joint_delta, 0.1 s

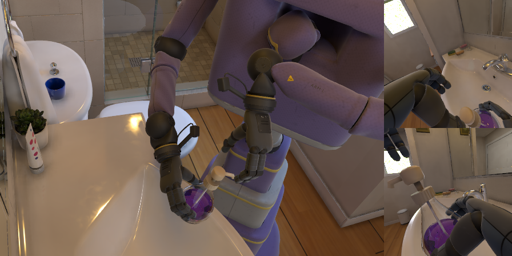R joints 12 20 -27 89 65 -30 9, 480 -81 102, 7 79 -61, 98 6 19, 80, tips 20 -12 104, 26 84 107, 7 84 107. L joints 77 3 -89 99 40 -110 141, 454 -28 262, 22 -22 -95, -68 -73 1, 63, tips 17 -1 106, 26 -79 107, 7 -79 107. Torso joints 536. Camera 969 12 858, -67 -19 -72, -42 89 15

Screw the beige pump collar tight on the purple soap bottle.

R541485472465521479472485t498532503i500468494m500478498 L489496501493496495517501t500500500i500500500m500500500
